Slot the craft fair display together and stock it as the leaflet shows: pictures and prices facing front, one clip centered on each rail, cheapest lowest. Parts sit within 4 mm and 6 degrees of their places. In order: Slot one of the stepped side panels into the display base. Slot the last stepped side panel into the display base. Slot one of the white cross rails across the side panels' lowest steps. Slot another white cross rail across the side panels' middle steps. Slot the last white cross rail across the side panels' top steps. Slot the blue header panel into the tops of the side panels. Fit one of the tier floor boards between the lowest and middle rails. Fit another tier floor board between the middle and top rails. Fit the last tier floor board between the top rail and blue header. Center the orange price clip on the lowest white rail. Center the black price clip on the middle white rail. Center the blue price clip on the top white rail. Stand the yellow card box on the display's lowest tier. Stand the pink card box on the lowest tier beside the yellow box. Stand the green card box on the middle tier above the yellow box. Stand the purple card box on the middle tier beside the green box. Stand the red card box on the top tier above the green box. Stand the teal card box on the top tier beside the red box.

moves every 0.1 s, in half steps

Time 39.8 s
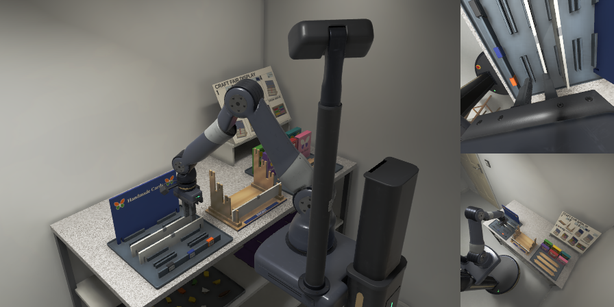C528 R460735564501600501431500572024e508614540

R432528462
R449524472
R467524483
R484518491
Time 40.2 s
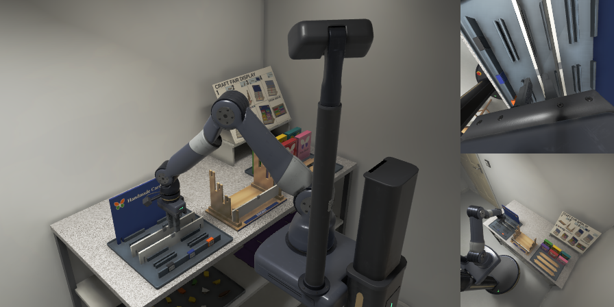C528 R445742555501600501431500572024e499621537

R494510497
R499504499
R501500499
hold
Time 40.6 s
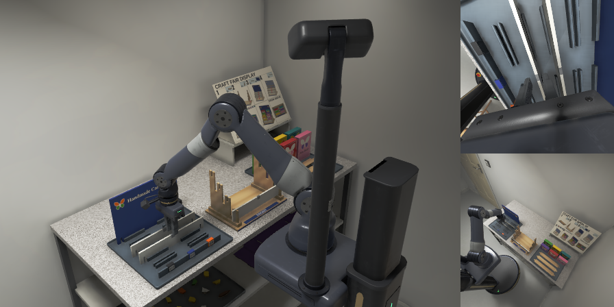C528 R444744555500600501431500572024e498622537

hold
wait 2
R501510501
R501526501
R501536501
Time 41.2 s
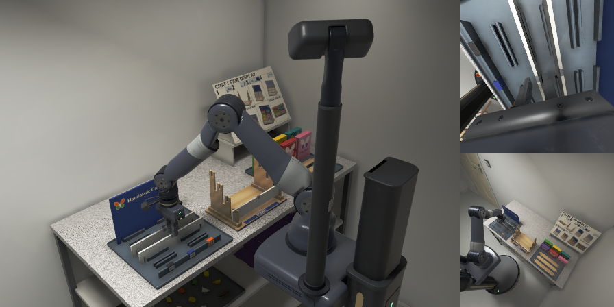C528 R444745555500600501431500572024e496623538

R503538500
R503534500
R503528500
R501514501
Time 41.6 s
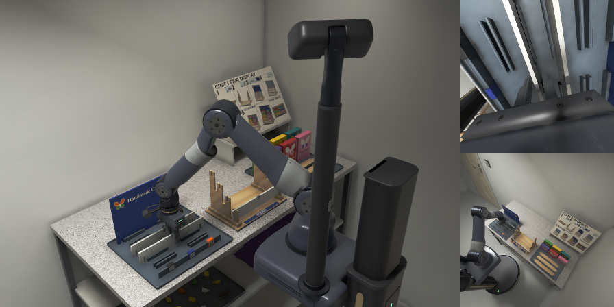C528 R444753555500600500431500572024e493628539

hold
R501498499
R501498499499500501476
hold
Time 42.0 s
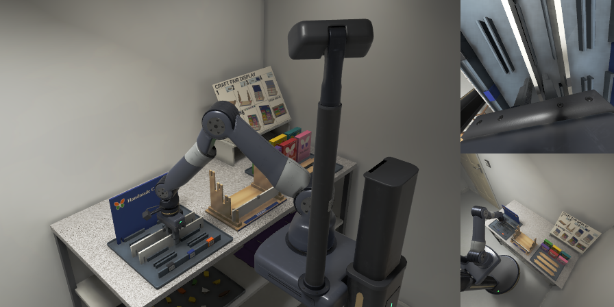C528 R444755555500600500431500572024e492629539

hold
hold
hold
hold
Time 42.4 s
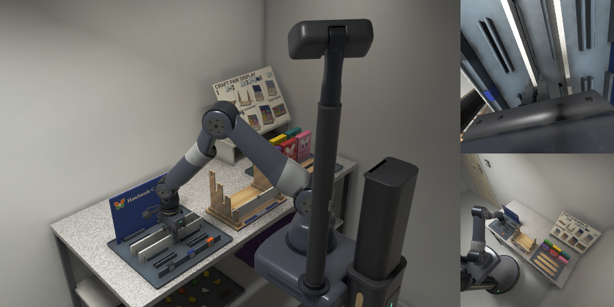C528 R444755555500600500431500572005e493628539

R503494500
R503480500
R504462501
R511452502
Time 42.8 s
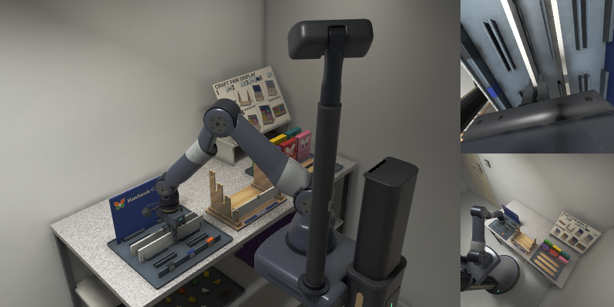C528 R444752555499600500431500572005e495626538

R520446505
R536434511
R550422519
R563418526
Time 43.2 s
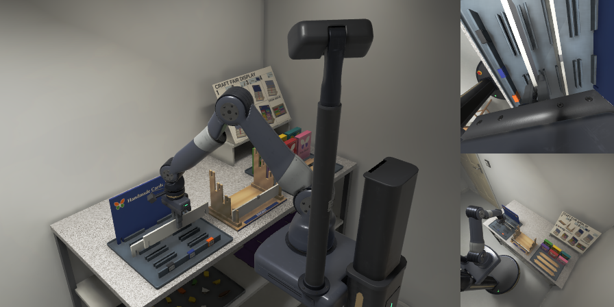C528 R451737557499600500431499572005e505615538

R571422530
R575432536
R578446548
R580464558
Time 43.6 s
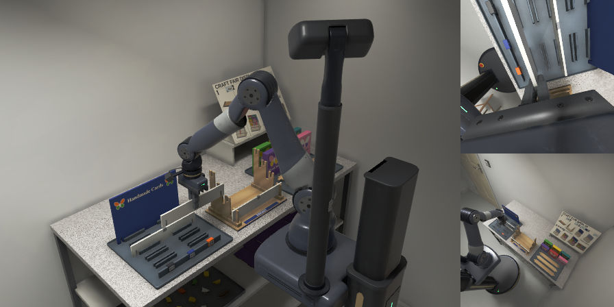C528 R467722566499600500431499572005e521605538

R583478563
R585488567
R584494572501500499500
R581500572
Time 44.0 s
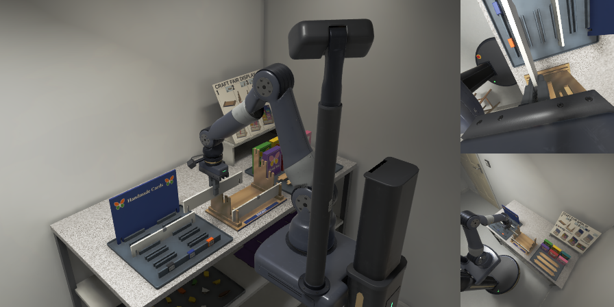C528 R483719578499600500431500572005e532601542

R581504572
R579504573
R580504576
R577508573
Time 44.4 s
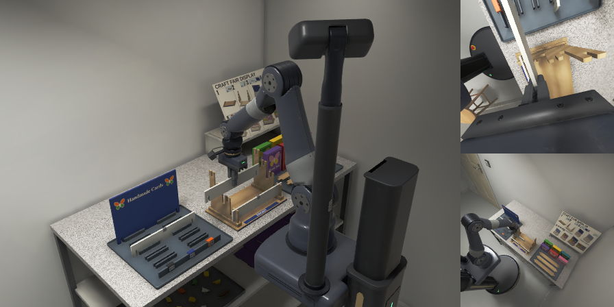C528 R500720594500600500431500572005e538601548

R569510569
R559510560
R546510545
R531514531
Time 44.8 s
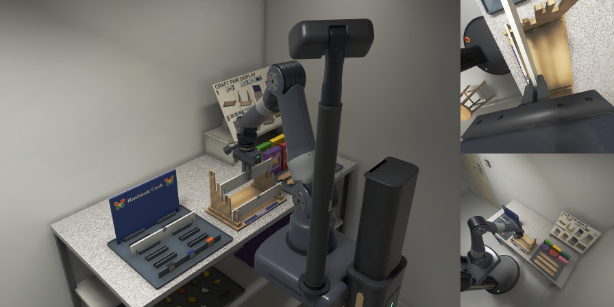C528 R515722609500600500431500572005e542603556

R519516520
R512512511
hold
R503500500
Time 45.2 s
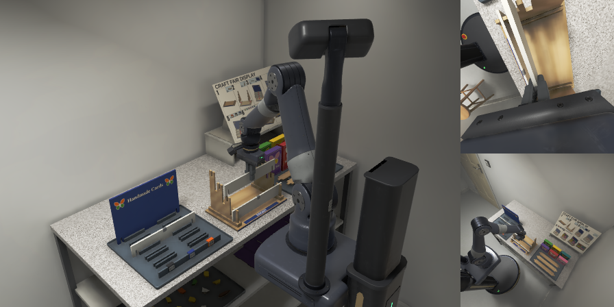C528 R518725612500600500431500572005e542605559

hold
R500500500
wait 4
R501502499
R501508499
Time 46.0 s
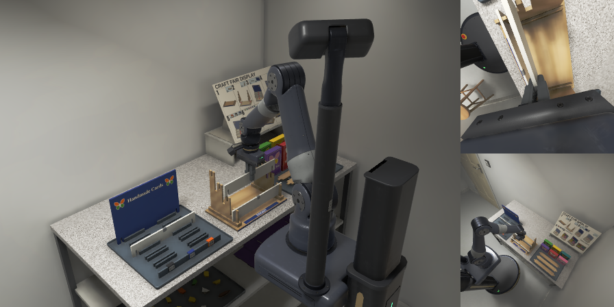C528 R518725612500600500431500572005e542605559

R500512500
R500518500
R501522499
R501524499
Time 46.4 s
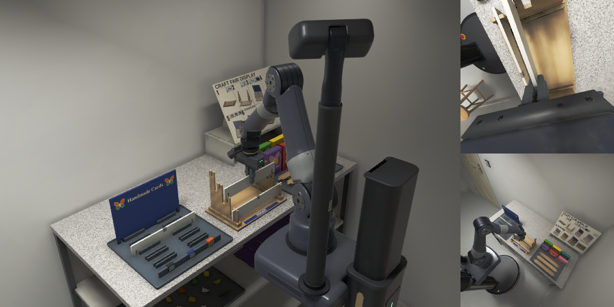C528 R518729612500600500431500572005e541607561

R501524499
R500520500
R501518499
R501524499
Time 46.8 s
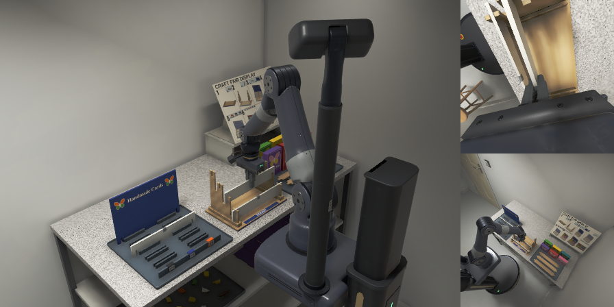C528 R518734612500600500431500572005e540609564

R501530499
R501522499
R501510499
R501502499
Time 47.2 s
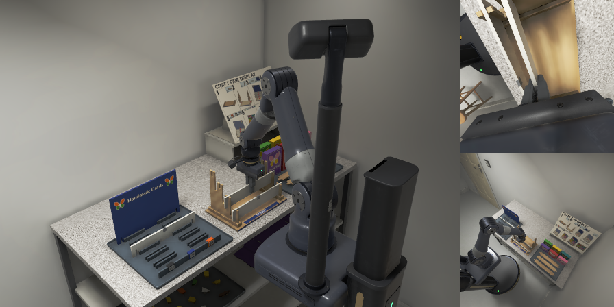C528 R518739612500600500431500572005e538611567

hold
hold
R500500500500500500519
hold
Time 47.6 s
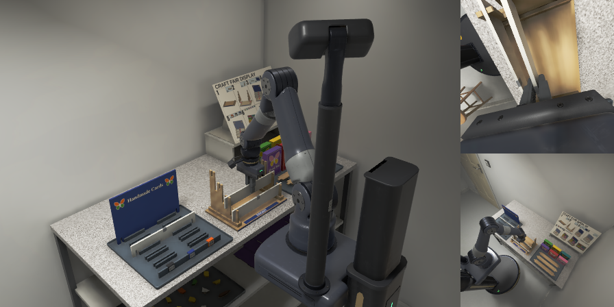C528 R518739612500600500431500572014e538611567

hold
hold
hold
hold
R503488500
